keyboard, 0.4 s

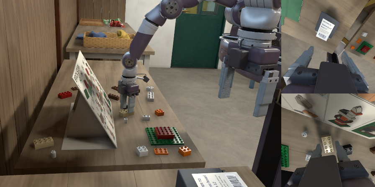R -28 490 1113, 0 100 0, -62 0 78, 47. L 234 203 537, 0 100 0, -43 0 90, 94. Base. Camera 525, 2 35 94, 100 -7 0

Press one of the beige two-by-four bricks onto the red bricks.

R> d1 f14
